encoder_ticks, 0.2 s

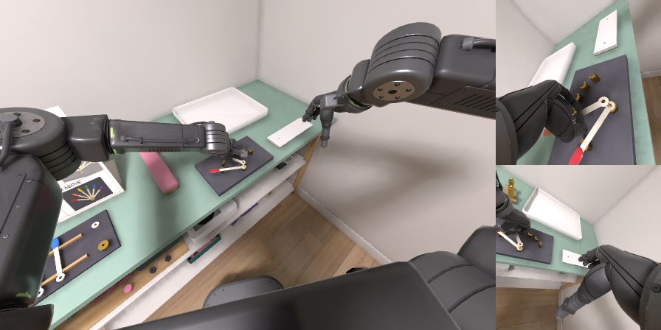R joints 144 71 -121 135 83 -75 64, 421 -239 1074, 0 0 -100, 100 0 0, 81, tips 13 -10 103, 18 89 104, 3 90 105, -11 90 102, -24 88 86. L joints 97 18 -111 100 55 -57 78, 534 -31 884, 0 1 -100, -94 34 0, 1, tips 14 -29 90, 15 -47 92, 6 -37 52, -8 -35 47, -18 -35 43. Torso joints 670. Base. Camera 129 -15 1335, 62 -12 -77, -18 -98 0
3686,2850,670,3588,2994,1190,2778,81,13,-10,103,18,89,104,3,90,105,-11,90,102,-24,88,86,3151,2256,790,3189,2672,1396,2933,1,14,-29,90,15,-47,92,6,-37,52,-8,-35,47,-18,-35,43,670,0,0,2048

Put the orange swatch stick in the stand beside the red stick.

3686,2850,670,3588,2994,1190,2779,81,13,-10,103,18,89,104,3,90,105,-11,90,102,-24,88,86,3146,2245,777,3186,2657,1389,2968,0,14,-35,88,16,-42,90,6,-37,52,-8,-34,48,-18,-35,43,670,0,0,2048
